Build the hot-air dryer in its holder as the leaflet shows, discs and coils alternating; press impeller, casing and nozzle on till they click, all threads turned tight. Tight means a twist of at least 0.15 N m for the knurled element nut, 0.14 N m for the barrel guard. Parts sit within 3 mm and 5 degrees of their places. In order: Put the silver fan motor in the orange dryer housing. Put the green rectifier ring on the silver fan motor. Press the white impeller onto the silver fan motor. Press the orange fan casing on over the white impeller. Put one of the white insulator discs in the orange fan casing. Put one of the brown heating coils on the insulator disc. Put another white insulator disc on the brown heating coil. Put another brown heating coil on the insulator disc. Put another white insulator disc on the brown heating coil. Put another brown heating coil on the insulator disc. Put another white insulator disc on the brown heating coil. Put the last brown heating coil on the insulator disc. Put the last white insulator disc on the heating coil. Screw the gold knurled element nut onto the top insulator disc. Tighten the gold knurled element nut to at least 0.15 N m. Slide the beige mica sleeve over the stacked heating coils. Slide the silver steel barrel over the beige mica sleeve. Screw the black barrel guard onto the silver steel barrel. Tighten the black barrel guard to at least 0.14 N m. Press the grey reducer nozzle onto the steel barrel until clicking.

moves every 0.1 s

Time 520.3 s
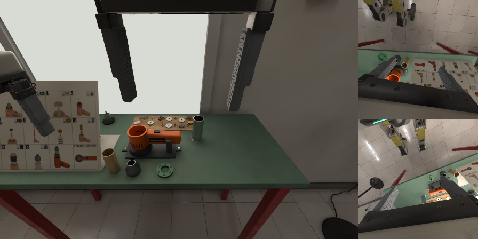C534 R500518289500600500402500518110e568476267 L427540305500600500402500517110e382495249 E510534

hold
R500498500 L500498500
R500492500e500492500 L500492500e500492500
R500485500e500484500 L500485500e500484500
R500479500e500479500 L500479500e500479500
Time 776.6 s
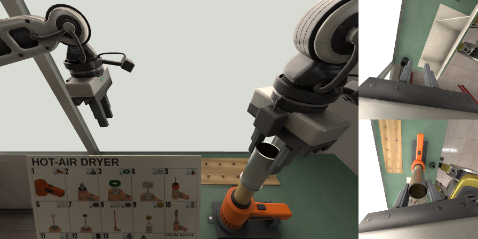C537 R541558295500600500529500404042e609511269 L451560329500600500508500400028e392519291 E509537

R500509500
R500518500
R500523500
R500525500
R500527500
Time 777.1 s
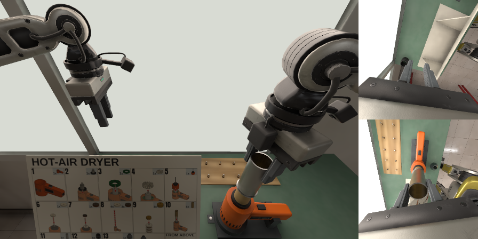C537 R541567295500600500529500404042e609515270 L451559329500600500508500400028e392519291 E509537

R500526500
R500521500
R500515500
R500509500
R500506500
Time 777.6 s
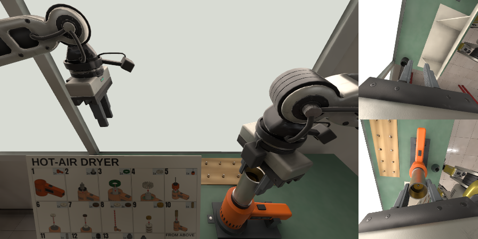C537 R541578295500600500529500404042e610520271 L451560329500600500508500400028e392519291 E509537

hold
hold
R500501500500500500512
hold
hold
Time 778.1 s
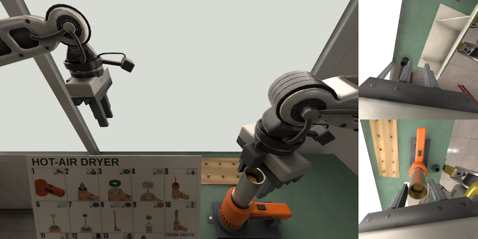C537 R541578295500600500529500404054e610520271 L451560329500600500508500400028e392519291 E509537

hold
hold
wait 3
R500485500 L490504504500498500535
R502471500 L479510508500496500500
R513466502e508484486 L471523511500495499500
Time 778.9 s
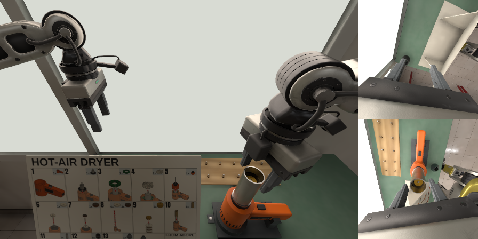C537 R542570295500600501529501404054e610518270 L445563332500600500512500401063e390521289 E509537

R526468503 L469534512500495500500
R537474505 L470540511500495500500
R543482506 L471541511501495500500
R546487506 L471542511501495500500
R547489506 L471542511500495500500
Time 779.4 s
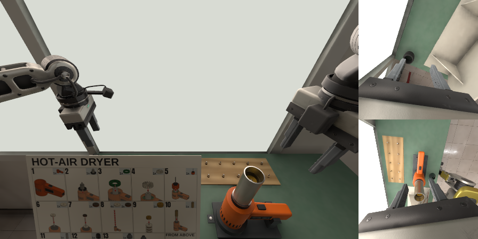C537 R564558298499600500529501404054e620516255 L429585338500600500521500402063e383529283 E509537

R548491507 L472543511500495500500
R548493507 L474543511500496500500
R548494506 L475543510500495500500e500507501
R549496506 L477543508501495501500
R548499507 L484537506501495501500
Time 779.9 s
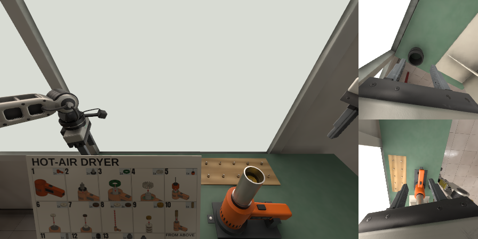C537 R591555301499600500529500404054e626521242 L415609343500600500530500405063e383534282 E509537

R544503507 L491529504500496500500
R534509505 L496516502
R522513502 L499505500501499500500
R511509501
hold
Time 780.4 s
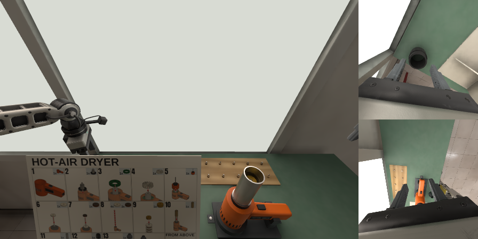C537 R604559302500600500529500404054e627524237 L414615344500600500533500406063e383536283 E509537

hold
hold
L500512501
L500523501
L499522500
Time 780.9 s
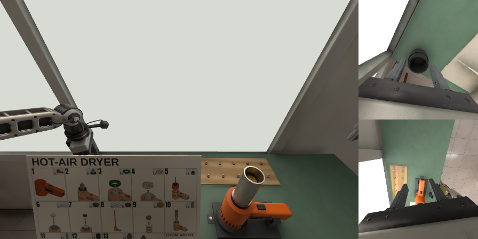C537 R604559302500600500529500404054e628524237 L414621344500600500533500406063e384538284 E509537

L500513500
L500507500
L500504500
hold
hold
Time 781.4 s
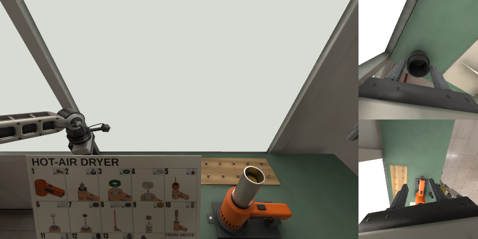C537 R604559302500600500529500404054e628524237 L414624344500600500533500406063e385539285 E509537

L500500500500500500496
hold
L500500500500500500496
hold
L500500500500500500496
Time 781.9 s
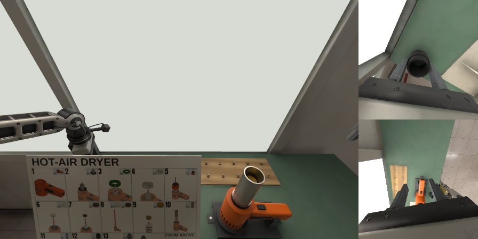C537 R604559302500600500529500404054e628524237 L414624344500600500533500406052e385539285 E509537

hold
L500500500500500500496
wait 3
L501484500
L502466499500499500500
L505454498500493500500
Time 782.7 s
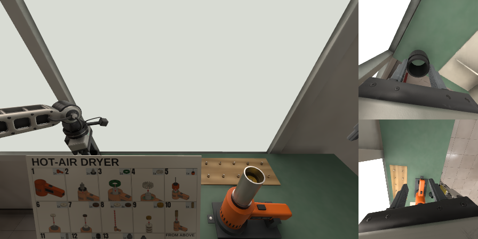C537 R604559302500600500529500404054e628524237 L414614344500600500535500406052e384537283 E509537

L508451497499487500500
L513449496499484500500
Re500501500 L517450494500483500500e498485498
Re500498499 L522453491500482500500
L527456490499482500500
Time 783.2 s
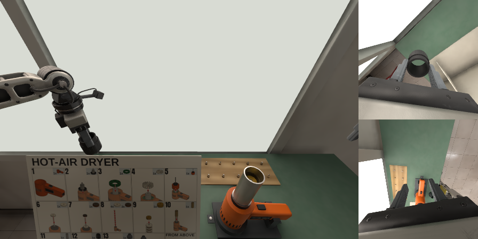C537 R604559302500600500529500404054e627524237 L423587340500600500562500422052e382530281 E509537

R500500500 L532460489499483500500
L535463487500483500500
L538466486500482500500
L540469485500482499500
L543473484499482499500
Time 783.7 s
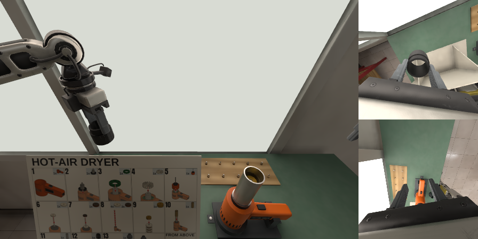C537 R604559302500600500529500404054e628523237 L444568333500600501585500447052e387524287 E509537

L544476483499482500500e519483519
L546479483500482500500
L547482483500482500500
L547484482500482499500
L548486482500482499500
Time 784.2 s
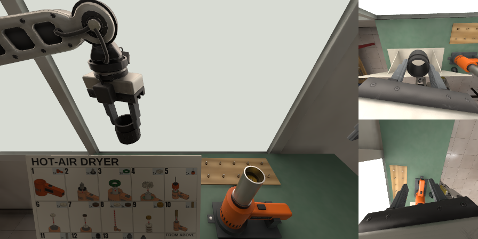C537 R604559302500600500529500404054e627523237 L469557323500600500597500478052e400515298 E509537

L549487482500482499500
L549489482499482500500e538480517
L549490482499482500500e540479514
L549490482500482500500
L549491482500483499500
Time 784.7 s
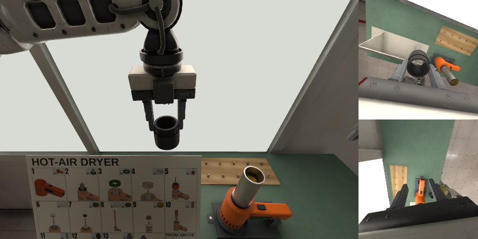C537 R604559302500600500529500404054e627523237 L496552312499600500599501511052e422505307 E509537

L549492482500483499500
L549493482500482499500
L549494481500482500500
L550496481500482500500
L550498482500482499500
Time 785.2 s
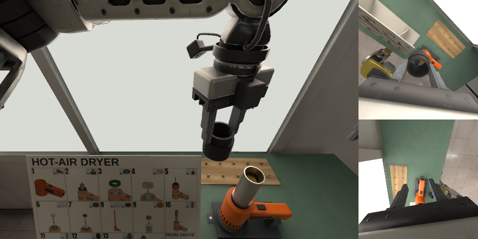C537 R604559302500600500529500404054e627523237 L523549302499600500590501544052e449497307 E509537

L548503482500483499500
L545507483500483499500
L534514487500482500500
L521518493500483500500
L509513497500490499500
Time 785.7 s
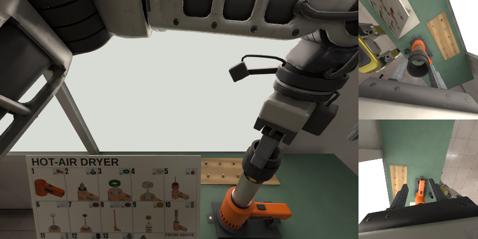C537 R604559302500600500529500404054e627523237 L541555295499600500572501569052e469497302 E509537

hold
L500500500
hold
L500502500501500501505
L501510499504500504500
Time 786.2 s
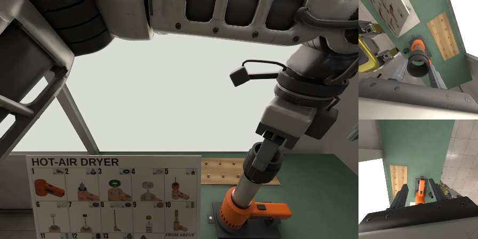C537 R604559302500600500529500404054e628523237 L542556295499600501571500570052e470497302 E509537

L502518498508500508500
L503516497510500510500
L503510497510500509500
L502506499506500505500
L500505500
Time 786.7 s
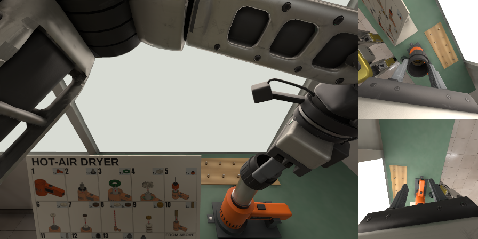C537 R604559302500600500529500404054e627523237 L543563294486598515571500570052e480496297 E509537

L499504501500502501500
L499503501499504501500
L498502501497506499500
L498501502495509497500
L498501502493510495500
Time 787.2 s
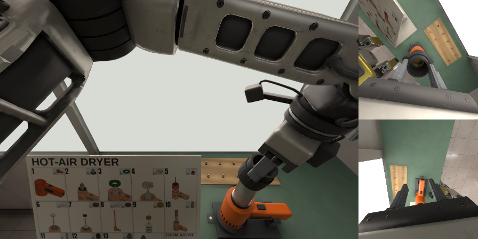C537 R604559302500600500529500404054e628523237 L542564294489599511579502561052e478498299 E509537

L498501502492511494500
L498502502492512493500
L498503502492513493500
L499502501495515496500
L500501500499515499500
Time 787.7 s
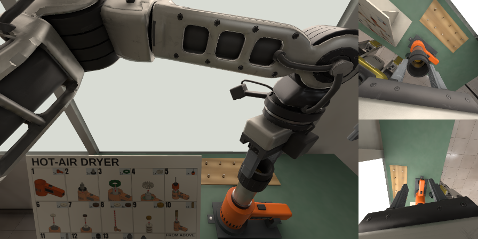C537 R604559302500600500529500404054e628523236 L541565295500600500592500540052e470503305 E509537

L501501499500509501500
hold
L500500500500500500500
hold
L500501500
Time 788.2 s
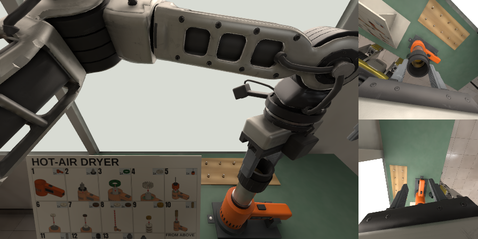C537 R604559302500600500529500404054e628523237 L542565295500600500594500535052e470504305 E509537

L500509500
L500518500
L500525500
L500530500
L500532500
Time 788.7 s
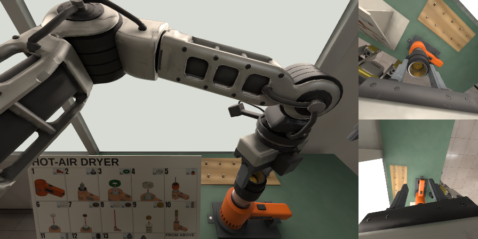C537 R604559302500600500529500404054e627523237 L541578295500600500594500535052e471508307 E509537

L500531500
L500524500
L500516500
L499510500
L500506500
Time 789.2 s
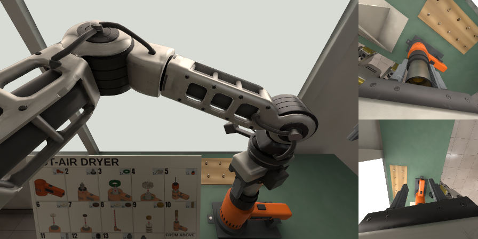C537 R604559302500600500529500404054e627523237 L541588295500600500594500535052e473514308 E509537

hold
hold
hold
L500502500500522499500
L500502500500543499500
L500502500500551500500
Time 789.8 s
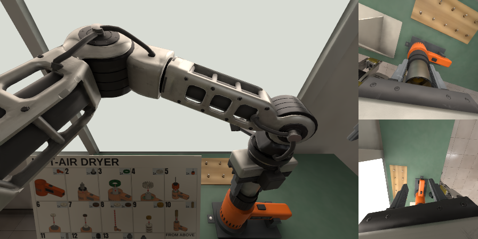C537 R604559302500600500529500404054e628523237 L541588295500600500600500504052e473515309 E509537

L500502500500551500500
L500502500500552499500
L500502500500552500500
L500502500500552500500
L500502501500552500500
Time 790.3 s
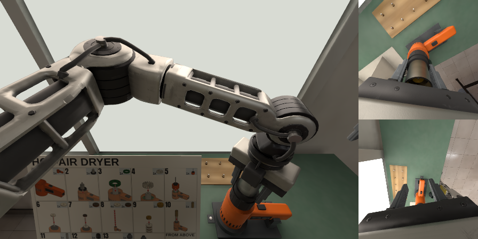C537 R604559302500600500529500404054e628523237 L541588295500600500561500420052e472519310 E509537

L500502501500552500500
L500502500500551500500
L500502500500551500500
L500502501500552500500
L500502501500552500500
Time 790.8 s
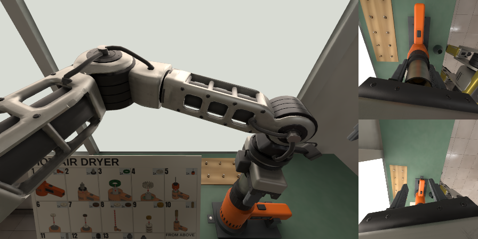C537 R604559302500600500529500404054e628523237 L542588295500600500469500405052e472522310 E509537

L500502501500552500500
L500502501500552500500
L500502501500552500500
L500502501500552500500
L500502501500551500500
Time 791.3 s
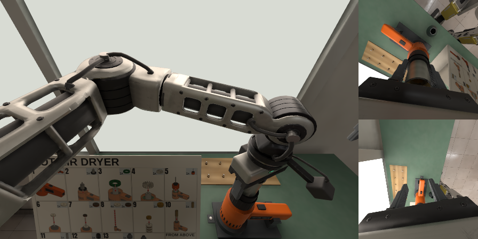C537 R604559302500600500529500404054e628523237 L542588295500600500404500472052e472525311 E509537

L500502501501551500500
L500502501501552500500
L500502501500552500500
L500502501500552500500
L500502501500552500500
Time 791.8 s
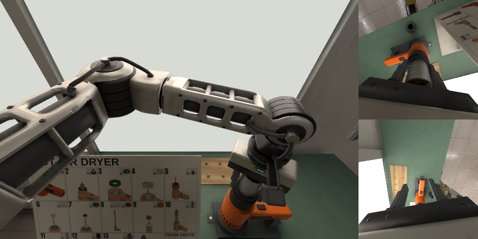C537 R604559302500600500529500404054e628523237 L541588295500600500422500563052e471527311 E509537

L500502501500552500500
L500502501501551500500
L500502501501548500500
L500502501500530500500
L500502501500511500500
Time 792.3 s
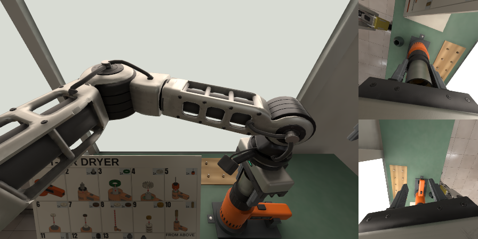C537 R604559302500600500529500404054e628523237 L541588295500600500494500600052e471528311 E509537

hold
hold
L500502501500500500510
L500502501500500500508
hold
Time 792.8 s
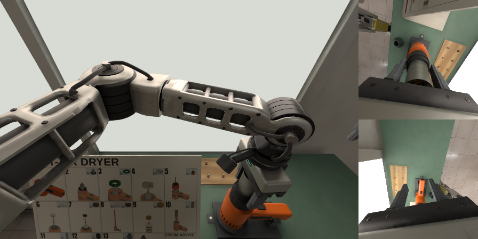C537 R604559302500600500529500404054e627523237 L541589295500600500496500600060e471528311 E509537

hold
L500499500500496500500
L500499500500478500500
L501499500500458500500
L500499500500448500500e502493499
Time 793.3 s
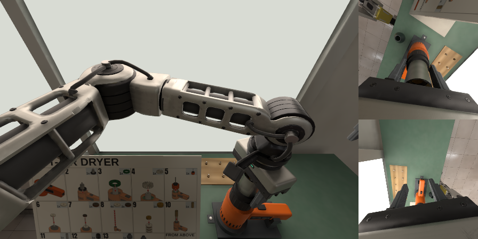C537 R604559302500600500529500404054e627523237 L541588295500600500464500593060e471528311 E509537

L500499500500446500500
L500500499500446500500
L500500500500447500500
L500500500500447500500
L500500500500446500500
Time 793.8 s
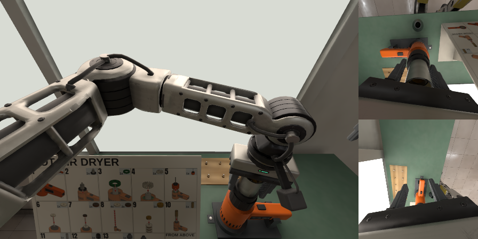C537 R604559302500600500529500404054e627523237 L541588295500600500402500519060e471525311 E509537

L500500500500446500500
L500500500500446500500
L500500500500446500500
L500500500500447500500
L500500500500447500500
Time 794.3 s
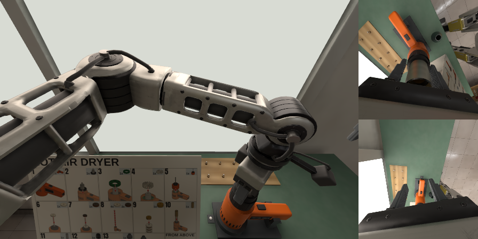C537 R604559302500600500529500404054e627523237 L541588295500600500433500426060e472524310 E509537

L500500500500446499500
L500500500500446499500
L500500500500447500500e502492498
L500500500500447500500
L500500500500446500500
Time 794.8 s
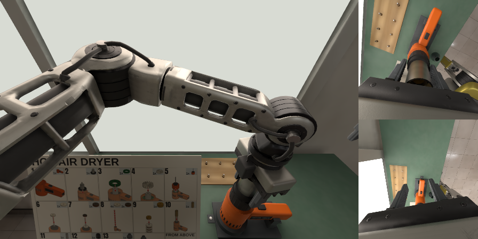C537 R604559302500600500529500404054e627523237 L542588295500600500527500404060e472520310 E509537

L500500500500446500500
L500500500500450500500
L500500500500469500500
L500500500500489500500
hold
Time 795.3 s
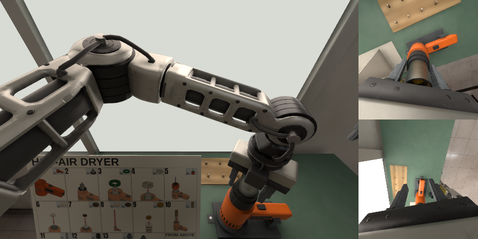C537 R604559302500600500529500404054e627523237 L542588295500600500582500443060e472518309 E509537

hold
L500500500500501500496
hold
L500500500500500500496
hold
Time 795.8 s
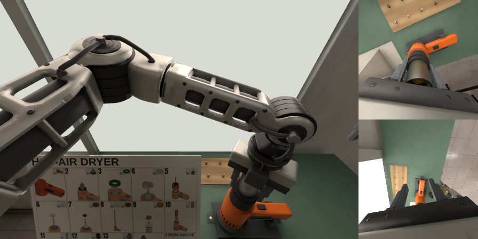C537 R604559302500600500529500404054e627523237 L542588295500600500582500442052e472518309 E509537

L500500500500500500496
hold
L500500500500504500496
L500500500500522500505
L500501500500543500500
L500501500500552500500
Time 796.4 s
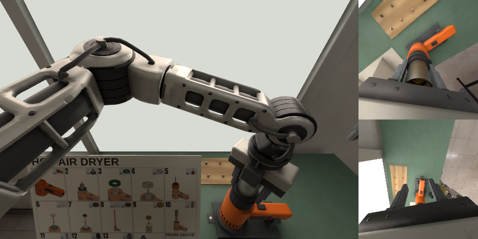C537 R604559302500600500529500404054e627523237 L542588295500600500558500419052e472519310 E509537

L500501500500554500500
L500502500500554500500
L499502500500554500500
L499502500500554500500
L500502501500554500500
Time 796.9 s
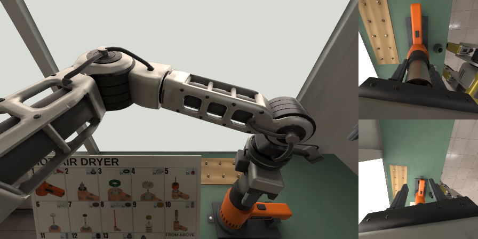C537 R604559302500600500529500404054e627523237 L542588295500600500461500408052e472523310 E509537

L500502501500554500500
L500502501501554500500
L500502501501554500500
L500502501500554500500
L500502501500554500500
